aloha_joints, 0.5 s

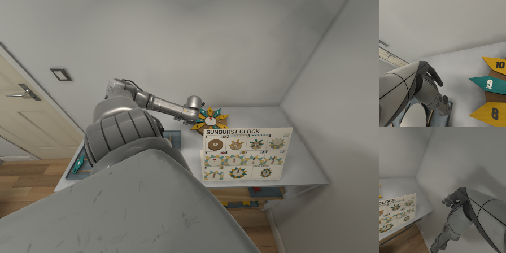R joints 117 48 -65 112 -90 98 -90, 449 2 1464, 0 0 -100, 100 0 0, 104, tips 9 -10 133, 25 112 135, 7 113 135, -11 113 131. L joints 0 73 -36 107 39 -92 138, 373 628 929, -7 -6 -100, 27 -96 4, 15, tips 16 -28 122, 18 -73 124, 7 -47 80, -11 -43 71. Torso joints 924. Base. Head 59 50. Camera 95 69 1619, 34 55 -76, 85 -52 0
[-0.002, 1.268, -0.620, 1.862, 0.682, -1.611, 2.407, 0.15, 0.016, -0.028, 0.122, 0.018, -0.073, 0.124, 0.007, -0.047, 0.080, -0.011, -0.043, 0.071, 2.043, 0.837, -1.138, 1.953, -1.563, 1.705, -1.574, 1.00, 0.009, -0.010, 0.133, 0.025, 0.112, 0.135, 0.007, 0.113, 0.135, -0.011, 0.113, 0.131, 0.924, 0.000, 0.000, 0.000, 1.022, 0.867]

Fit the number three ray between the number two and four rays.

[-0.002, 1.268, -0.620, 1.859, 0.683, -1.608, 2.405, 0.14, 0.016, -0.029, 0.122, 0.017, -0.072, 0.123, 0.007, -0.047, 0.080, -0.011, -0.043, 0.071, 2.044, 0.833, -1.139, 1.950, -1.563, 1.706, -1.574, 1.00, 0.009, -0.010, 0.133, 0.025, 0.112, 0.135, 0.007, 0.113, 0.135, -0.011, 0.113, 0.131, 0.924, 0.005, -0.005, 0.097, 1.022, 0.867]
